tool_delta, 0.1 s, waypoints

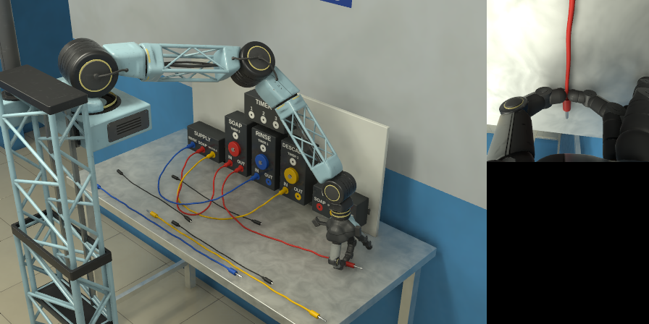R 325 1376 1818, 11 99 -8, 57 0 82, 1, tips 0 -15 157, 30 123 159, 0 10 159, -30 119 162. Camera 1382, 0 48 88, 100 0 0

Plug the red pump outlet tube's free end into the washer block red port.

R495500465501500500499t500511494i500484511m500483489r500487509
